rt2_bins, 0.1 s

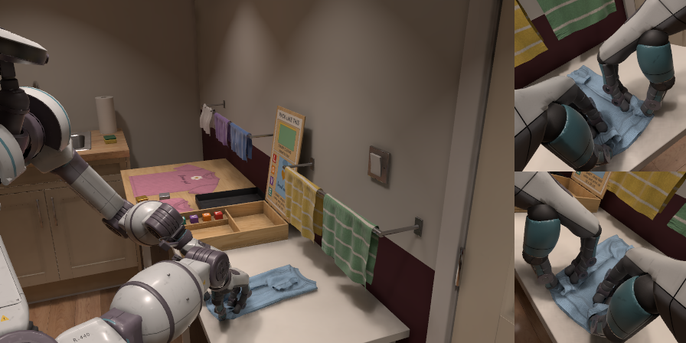R 607 -105 824, -9 16 -98, 74 67 4, 19, tips 22 38 153, 30 77 155, 6 77 154. L 572 -23 823, 5 -16 -99, -100 -4 -5, 20, tips 22 -36 154, 30 -77 155, 6 -77 154. Base. Camera 564 -1111 1543, 12 94 -31, 99 -13 -1

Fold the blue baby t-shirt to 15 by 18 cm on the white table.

0 129 129 128 128 128 128 230 128 130 128 128 126 128 128 126 128 129 129 128 128 128 128 232 128 126 128 128 129 128 128 129 128 128 128 128
